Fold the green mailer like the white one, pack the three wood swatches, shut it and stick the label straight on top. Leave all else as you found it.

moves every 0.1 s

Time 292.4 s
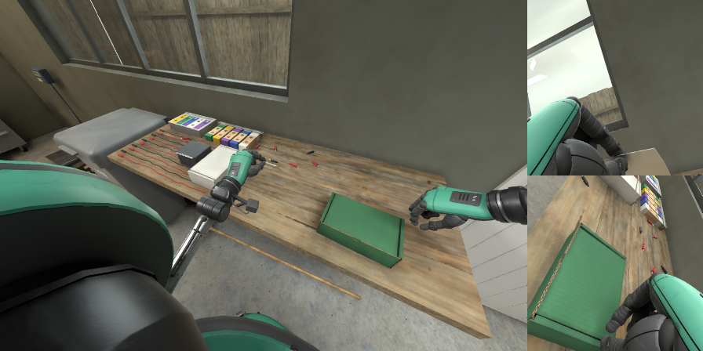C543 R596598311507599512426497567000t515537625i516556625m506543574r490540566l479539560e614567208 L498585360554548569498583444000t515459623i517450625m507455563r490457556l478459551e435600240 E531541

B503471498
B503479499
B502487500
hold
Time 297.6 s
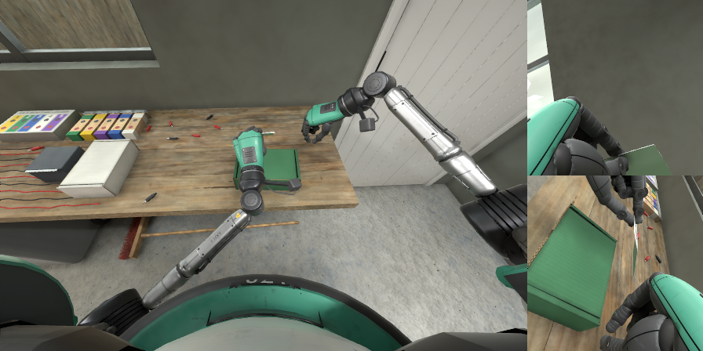C553 R538595358500599514402498520000t515537625i516556625m506543574r490540566l479539560e601564278 L500583353512536592525589462000t515459623i517450625m507455563r490457556l478459551e436600243 E501551

L516526498e498497516
L506523487
L501518479500501500500
L499515477
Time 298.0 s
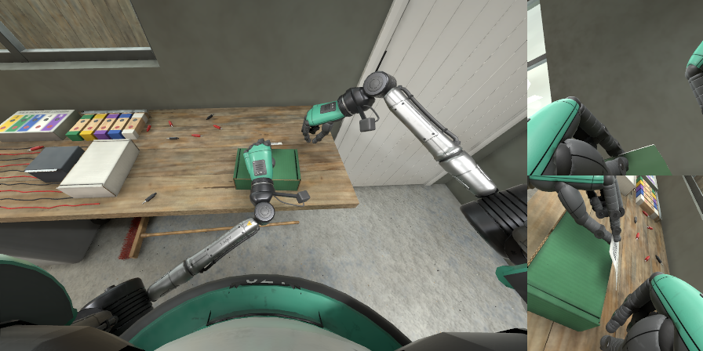C553 R538595358500599514402497520000t515537625i516556625m506543574r490540566l479539560e601564278 L504592350512536592525589462000t515459623i517450625m507455563r490457556l478459551e435599245 E501551

L499516479
L499517483
L500517486499500501500
R500500500 L500514489497501501500
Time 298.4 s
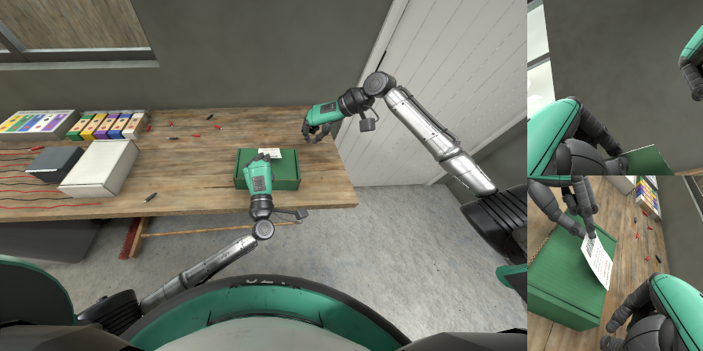C553 R538595358500599514402497520000t515537625i516556625m506543574r490540566l479539560e601564278 L504599342513536592525589462000t515459623i517450625m507455563r490457556l478459551e433600241 E501551

L499510492496501500500
L499504496
hold
hold
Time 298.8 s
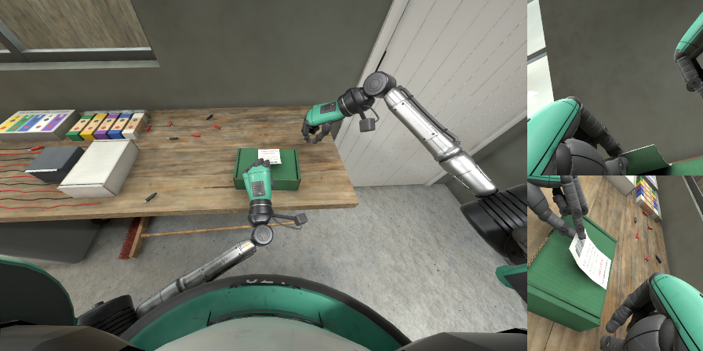C553 R538595358500599514402497520000t515537625i516556625m506543574r490540566l479539560e601564278 L504602340514539591524588458000t515459623i517450625m507455563r490457556l478459551e432600239 E501551

L499500499500501500500
L497500497500502500500
L495500495500503500500
L496499495500503500500
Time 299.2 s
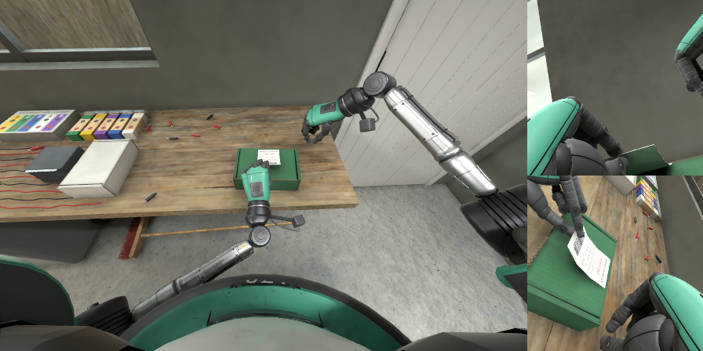C553 R538595358500599514402497520000t515537625i516556625m506543574r490540566l479539560e601564278 L503602339516539591523588458000t515459623i517450625m507455563r490457556l478459551e429599238 E501551

L497499497
hold
hold
hold
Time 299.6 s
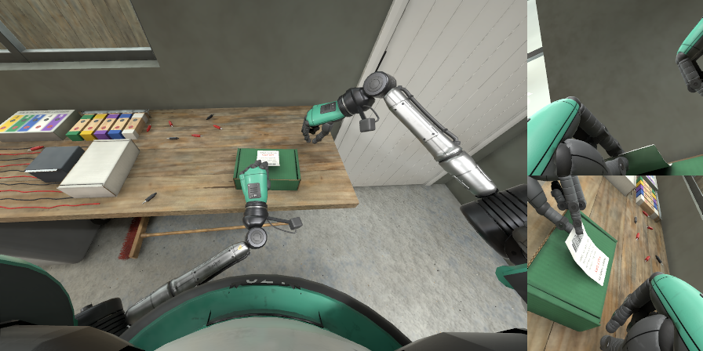C553 R538595358500599514402497520000t515537625i516556625m506543574r490540566l479539560e601564278 L502602338517539590523588457000t515459623i517450625m507455563r490457556l478459551e428599238 E501551

R486502500499498499500 L500505498498501500500
R471505501498497499500 L499509496496501500500
R455508501497495499500 L499511496496501500500
R447510502496495499500 L499510498496501500500
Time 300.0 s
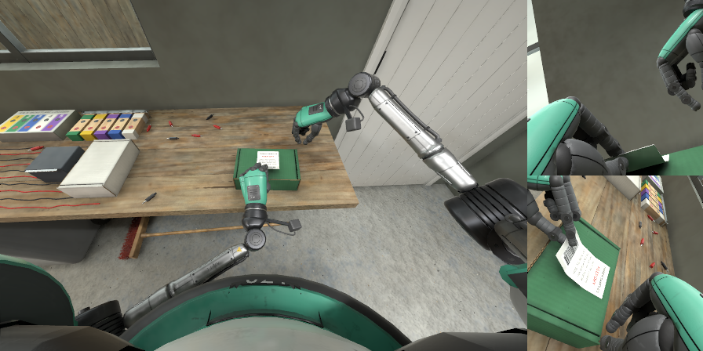C553 R528596358501599511401499516000t515537625i516556625m506543574r490540566l479539560e595565282 L502605337518543589522586454000t515459623i517450625m507455563r490457556l478459551e427599237 E501551

R443514501496494499500 L499507499
R446517502497495499500
R457524501
R469528501
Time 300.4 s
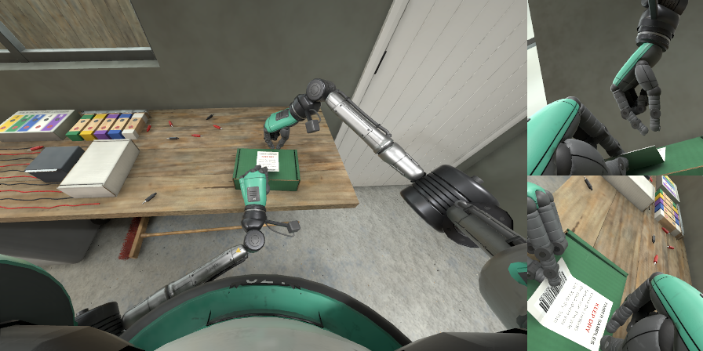C553 R507603358502600507400501509000t515537625i516556625m506543574r490540566l479539560e580567290 L502607337519545587522585452000t515459623i517450625m507455563r490457556l478459551e427599236 E501551

R485525500500500500500
R495517500
R501509500
hold
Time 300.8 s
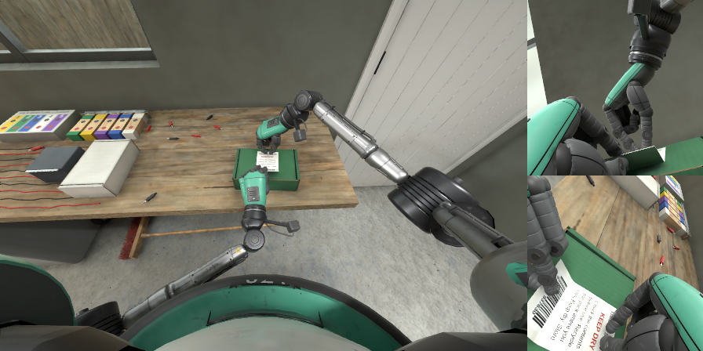C553 R502609359502600507400501509000t515537625i516556625m506543574r490540566l479539560e576569290 L502607337518545587522585452000t515459623i517450625m507455563r490457556l478459551e427599237 E501551

Ri500501501
Rt499501500
hold
Rt499501499i500503501 Lt503488496i503514494
R502508499 Lt500499500i500501500
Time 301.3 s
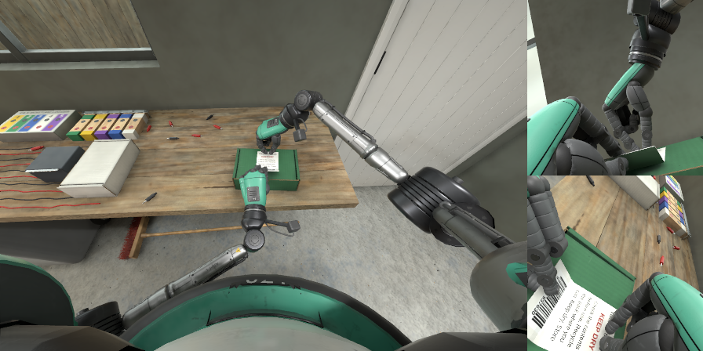C553 R502609359502600507400501509000t516536625i516555625m506543574r490540566l479539560e576569290 L502607337519545587522585452000t515459623i517450625m507455563r490457556l478459551e427599237 E501551

R502507499i499503501 Lt500501500i500499500
R502507499t499501500i499504501 L500498501t500502500i500499500
Ri499505501 L500497502t500503500i500499500
Rt500500501 L499497502t501502500i500496500
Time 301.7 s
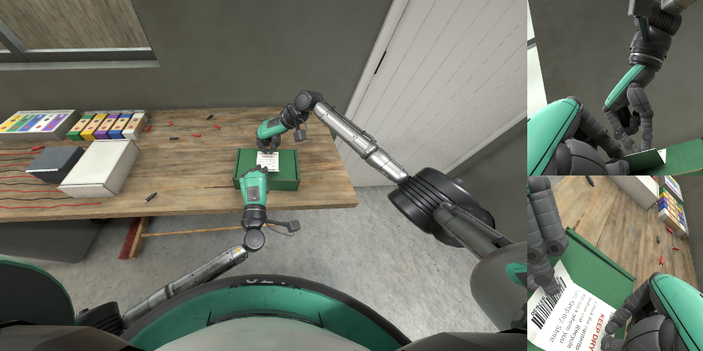C553 R502609359501600507400500509000t515538624i516554625m506543574r490540566l479539560e577569290 L502606337519545587522585452000t514463624i517450625m507455563r490457556l478459551e427599237 E501551

Ri499506501 L499497502t501506500i498484501m500501504r500502503l500500502
L499498502t501507500i497480500m500501506r500503504l500501503
Rt501498500 L500498502t501508500i499490499m500500506r500502506l501503504
Ri499505502 L500499502t501506500i500499499m500500504l501502505
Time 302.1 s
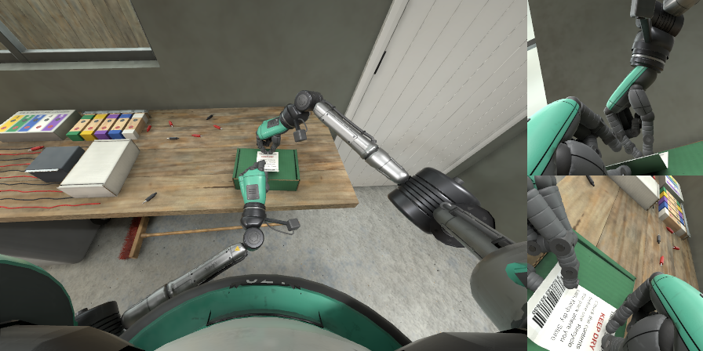C553 R502609359502600507400501509000t514539624i516556625m506543574r490540566l479539560e577569290 L502605338519545587522585452009t514470624i515435625m507456568r490460560l478460554e427599237 E501551

L500500500m500499503l500500503
Rt501498501i499506502 L500500495t502503500m500500502r500500502l500500503
L500500490t502501500m500500502r500500502
Ri498508502 L501499487t502498500m499500502r500500502l501500502
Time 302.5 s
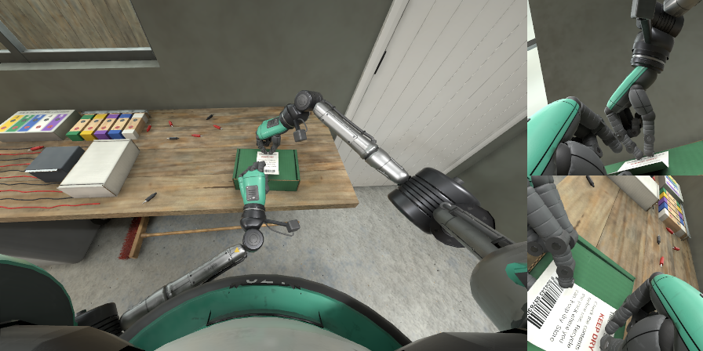C553 R502609358501600507400500509000t516537625i516555625m506543574r490540566l479539560e577569290 L501605336518545587522585452013t514475624i516438625m507456571r490460564l478461558e426599236 E501551

Rt499499500 L500499483t502497500r500500502
L500499480t502496500m500500502r500500502
Ri499508502 L500500482
Rt498499500 L501499488t502495499m500501501
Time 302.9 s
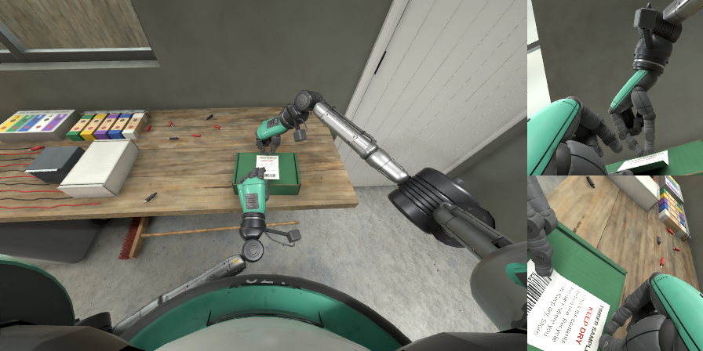C553 R502609358501600507400500509000t517537624i516556626m506543574r490540566l479539560e577569290 L501605331518545588522585452012t515474625i516438625m506456573r490460566l479461559e425598232 E501551

Rt498500500 Lm500501501
Ri498508501 Lt501496499
Rt500501500
R502507501 Lt499498500
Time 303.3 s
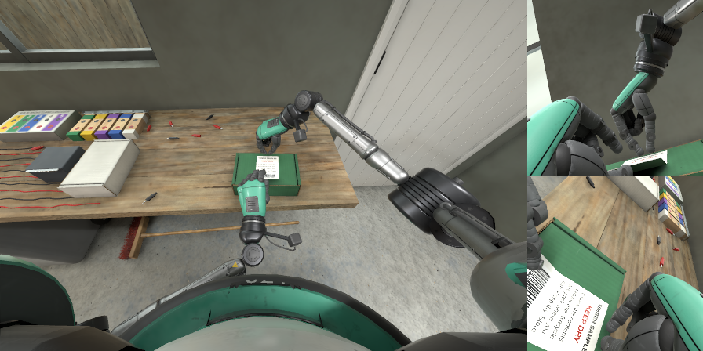C553 R502609359501600507400500509000t514537624i516557625m506543574r490540566l479539560e577569290 L502605329519545588522585452006t516469624i516438625m506457574r490460566l479461559e424598232 E501551

R501501498t501500500 Lt499499500
R500495492
R499494474500499499500
R499497460i500498500
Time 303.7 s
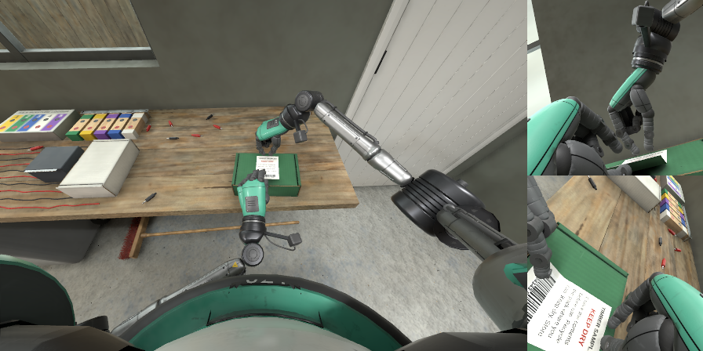C553 R502607354502600507400501509001t515537624i515563627m506543574r490540566l479539560e579570288 L502605328519545587522585452005t515468624i516438625m506457574r490460566l479461559e424598231 E501551

R499506464i501495499
R500513481i501494499
R500511494
Ri500498500
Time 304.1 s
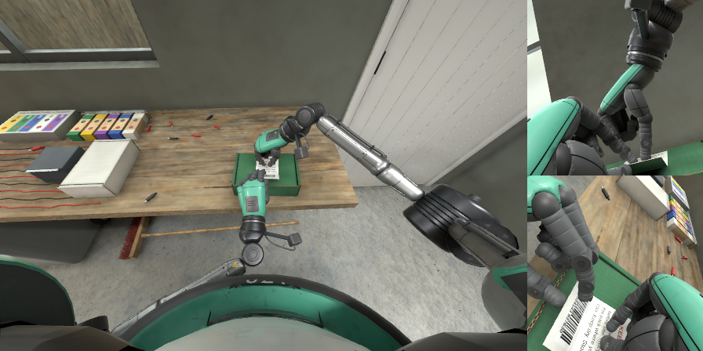C553 R501609345501600508400500509000t515537624i516557626m506543574r490540566l479539560e584573284 L502605329519545587522585452005t515468624i516438625m506457574r490460566l479461559e424598232 E501551

R502509499 L500500497
L500500492
L500500486
L498498484500502501500
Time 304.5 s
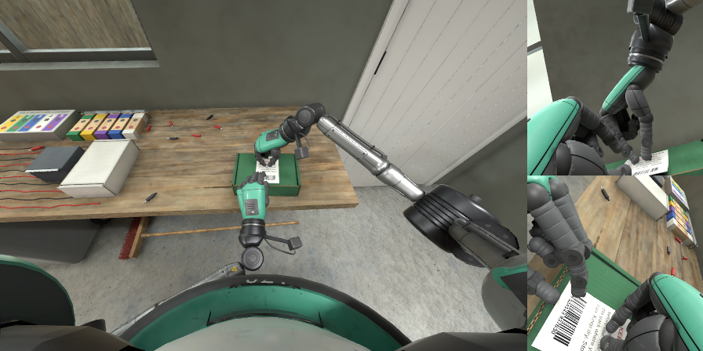C553 R501609345501600508400500509000t515537624i516556626m506543574r490540566l479539560e584573283 L501605327519545587522585452005t515468624i516438625m506457574r490460566l479461559e424598230 E501551

L488493487499507501500
L475487494498513500500
L466485499498516500500
L462484501497517500500
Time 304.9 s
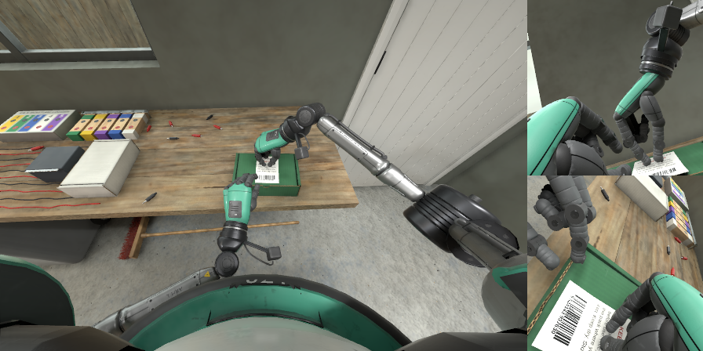C553 R501609345501600508400500509000t515537624i516556626m506543574r490540566l479539560e584573283 L494601322531547583514584448005t515468624i516438625m506457574r490460566l479461559e407590228 E501551

L457487504496515502500
L453490507496513503500
L451493510496510503500
L450495511495508504500
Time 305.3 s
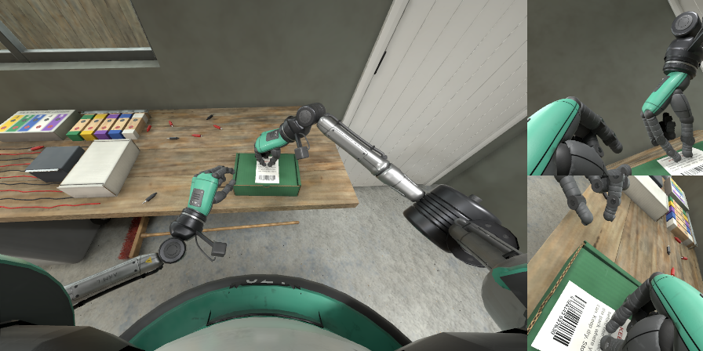C553 R501609345501600508400500509000t515537624i516556626m506543574r490540566l479539560e584573283 L476597323545552573500581442005t515468624i516438625m506457574r490460566l479461559e385569232 E501551

L450496512495506504500
L452497512496506504500
L460497510496505504500
L470498508497504503500
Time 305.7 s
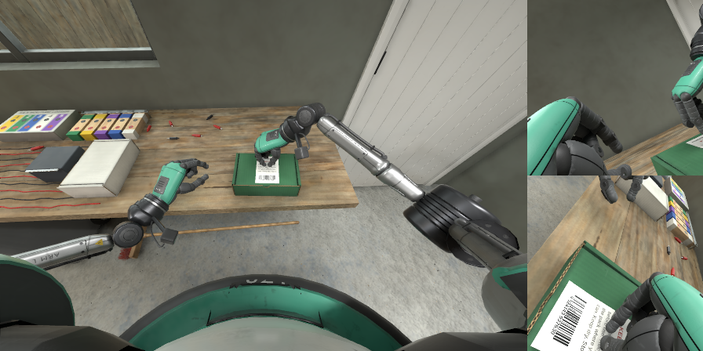C553 R501609345501600508400500509000t515537624i516556626m506543574r490540566l479539560e584573283 L457596327548559565490577437005t515468624i516438625m506457574r490460566l479461559e375544236 E501551

L484499505
hold
hold
hold
hold
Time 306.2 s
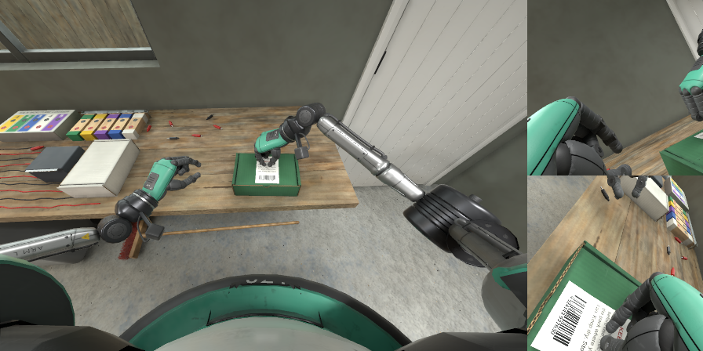C553 R501609345501600508400500509000t515537624i516556626m506543574r490540566l479539560e584573283 L453596328548560564489576436005t515468624i516438625m506457574r490460566l479461559e374539237 E501551

hold
Ri500501499 L501500501
hold
hold
Rt500501500
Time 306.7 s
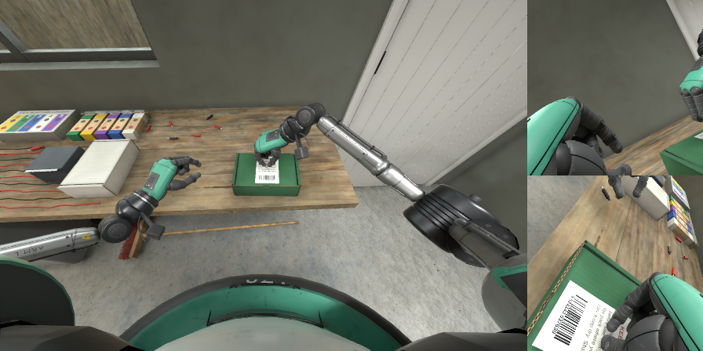C553 R501609345501600508400500509000t515538624i516557625m506543574r490540566l479539560e584573283 L453596328548560564489576436005t515468624i516438625m506457574r490460566l479461559e374540237 E501551

R502508499t501506498i501494498m500500499r500500499l500500499
Rt502513495i502487495m500500497r500500497l500500497
R502504498t502511496i502488496
R503497496t500502500i500497500m500500497r500500497e505496500
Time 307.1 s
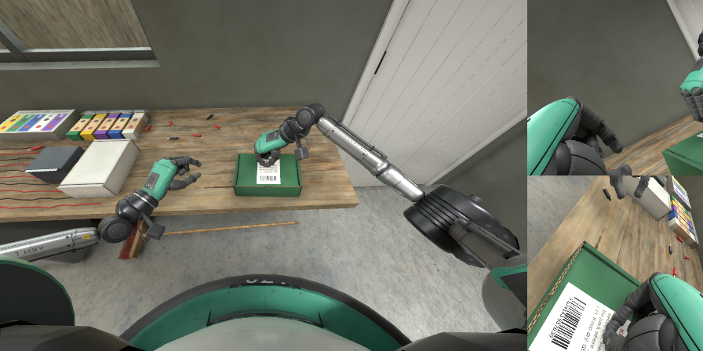C553 R502609344502600507400501509000t516543622i517554624m506544572r490540563l479539557e584573283 L453596328548560564489576436005t515468624i516438625m506457574r490460566l479461559e374540237 E501551

R507493485t500501500i500498500m500500497l500501498
R512493470r499501498 L501500500
R513501466t500495501i500502501m500499503r499501503l500500502
R509511477l501499503
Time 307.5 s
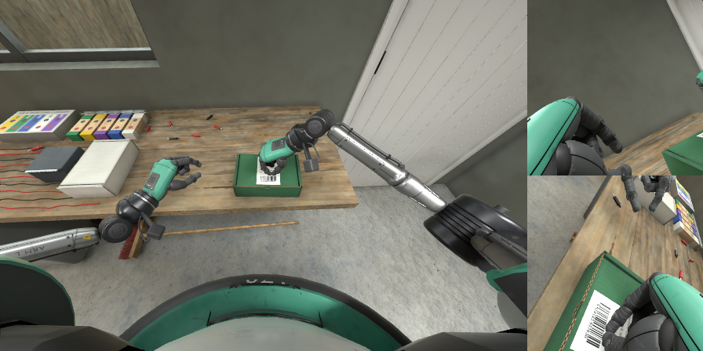C553 R506608334502600507400501509000t515540623i516555625m506543572r490541563l478540557e592573278 L453596328548560564489576436005t515468624i516438625m506457574r490460566l479461559e373540237 E501551

R504512492
Rm500501502r500500502l500500502
R500500501l500500501
R500500501i500502501
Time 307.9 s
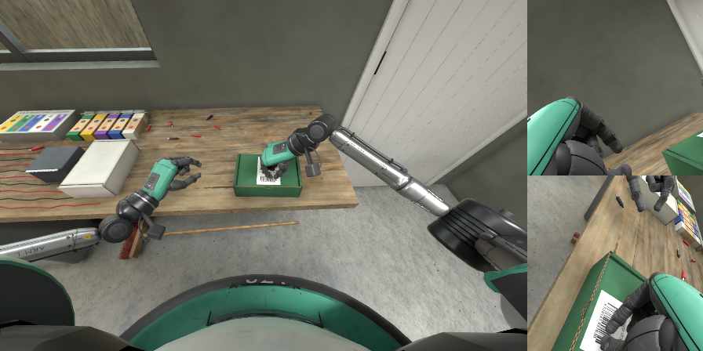C553 R506609333502600507400501509000t515537624i516555625m506543574r490541566l478539560e593574276 L453596328548560564489576436005t515468624i516438625m506457574r490460566l479461559e374540237 E501551

R500500501500500500500i499503501
hold
Ri499503501
R500502500
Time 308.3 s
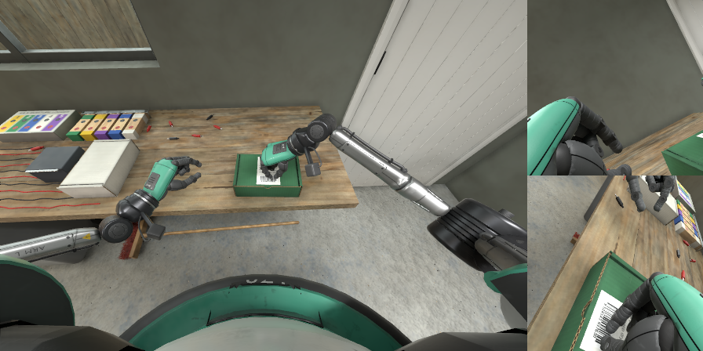C553 R506609333501600507400501509000t515537624i516556625m506544574r490541566l479539560e593574276 L453596328548560564489576436005t515468624i516438625m506457574r490460566l479461559e374540237 E501551

R500506500 L499500500
R500505499i499503501
R498498499i499504501
R490494499 L500500500
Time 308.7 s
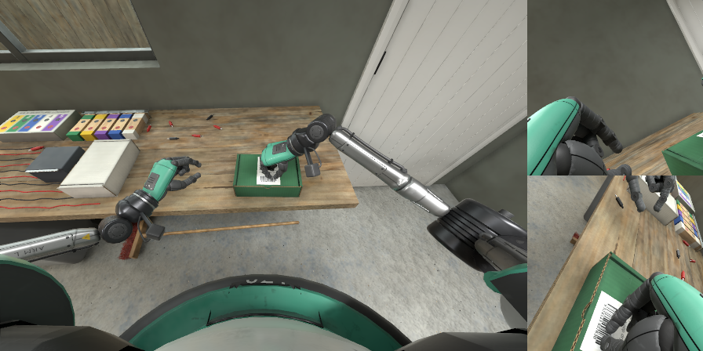C553 R506609333502600507400501509000t515537624i516557626m506544575r490541566l479539560e593574276 L453596328548560564489576436005t515468624i516438625m506457574r490460566l479461559e373540237 E501551

R475494501i499504501
R470500501i500499500
R479510500
R492512500
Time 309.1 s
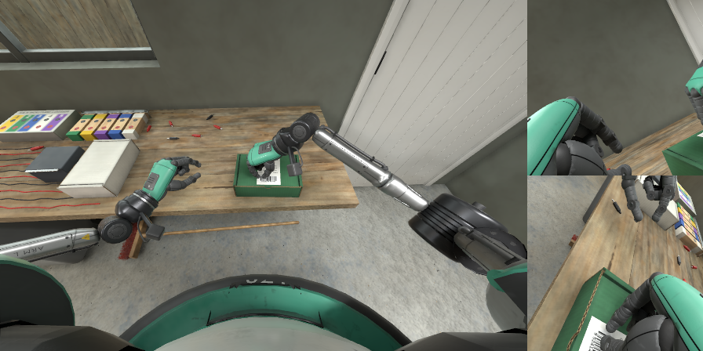C553 R496609333501600508400501509000t515537624i516555625m506544575r490541566l479539560e587575280 L453596328548560564489576436005t515468624i516438625m506457574r490460566l479461559e374539237 E501551

R500510500
R502506501
R502499505
R502494514i500503500
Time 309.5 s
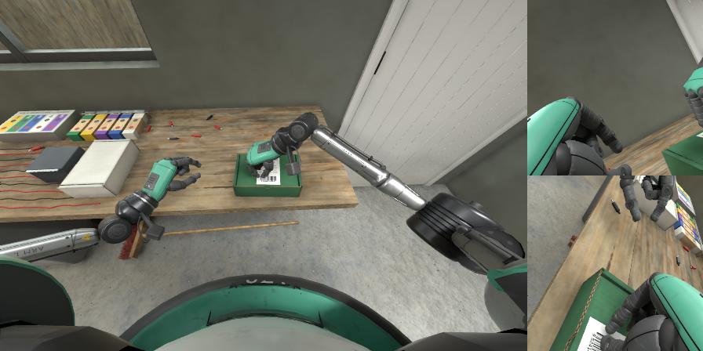C553 R496609334501600507400501509000t515537624i516556626m506544575r490541566l479539560e586575281 L453596328548560564489576436005t515468624i516438625m506457574r490460566l479461559e373540237 E501551

R502494527i500503500
R502496536i500501500
R502498539
R501501534i500499500
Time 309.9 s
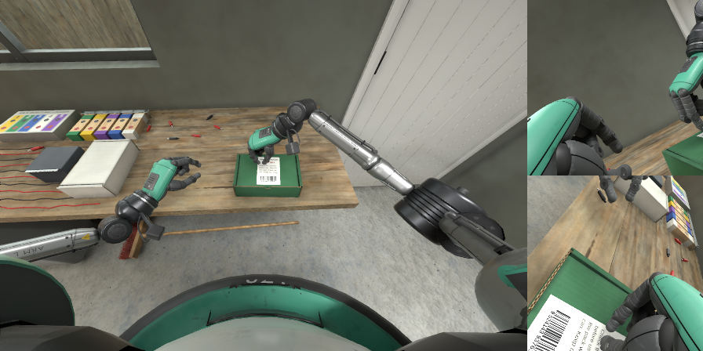C553 R497608348502600507400501509000t515537624i516557626m506544575r490541566l479539560e580572286 L453596328548560564489576436005t515468624i516438625m506457574r490460566l479461559e373539237 E501551

R501509522
R501512511
hold
R503506502i499502501
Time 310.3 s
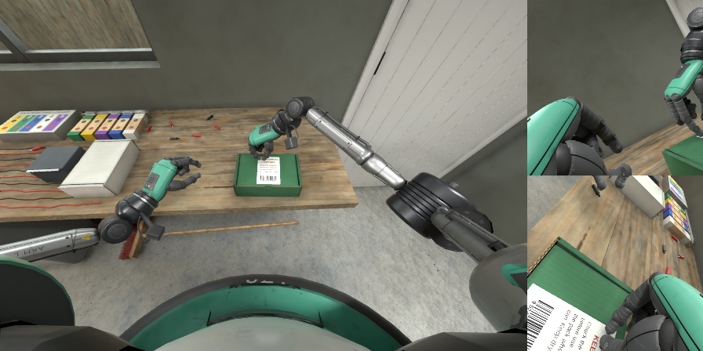C553 R496609353501600507400501508000t516537624i517555625m506544575r490541566l479539560e576571289 L453596328548560564489576436005t515468624i516438625m506457574r490460566l479461559e374540238 E501551

R505500501t498500501i499503501
R513496501
R526496500t499500500
R530500498
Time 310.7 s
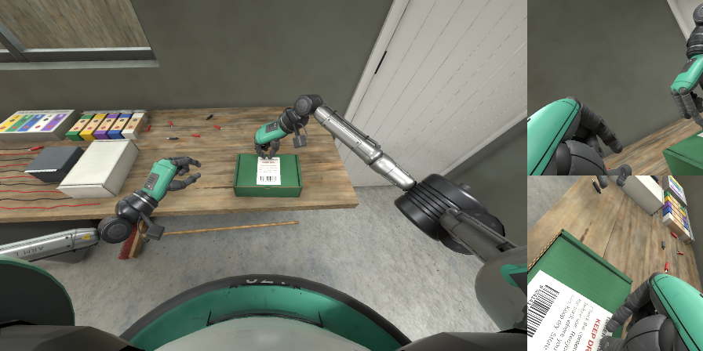C553 R503608352502600507400501509000t515537625i516557626m506544575r490541566l479539560e580570287 L453596328548560563489576436005t515468624i516438625m506457574r490460566l479461559e374539236 E501551

R521507498i500499500
R508511498
R502509500
R502506500
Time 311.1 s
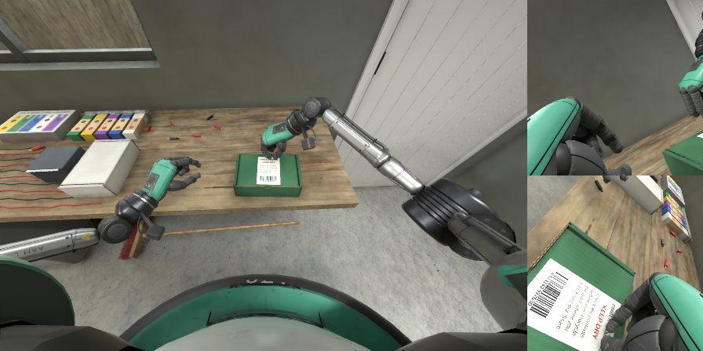C553 R506609353501600508400500509000t515537624i516556626m506544575r490541566l479539560e583571286 L453596328548560564489576436005t515468624i516438625m506457574r490460566l479461559e374540237 E501551

R502498500
R503494500
R501494500
hold
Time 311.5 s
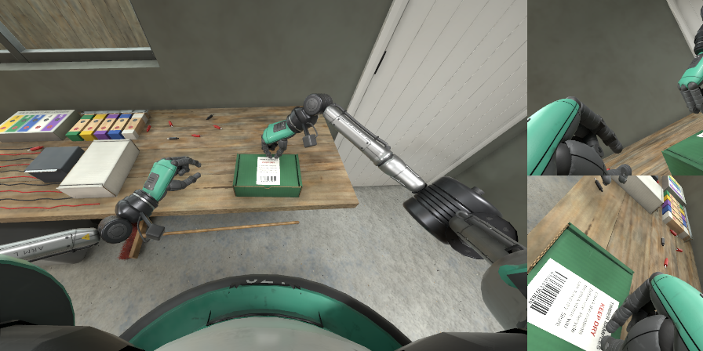C553 R507607352502600507400501509000t515537624i516556626m506544575r490541566l479539560e583570286 L453596328548560563489576436005t515468624i516438625m506457574r490460566l479461559e373539237 E501551

hold
hold
hold
hold
R505494500t500495500i499505500 L499498499t499506500i499494500
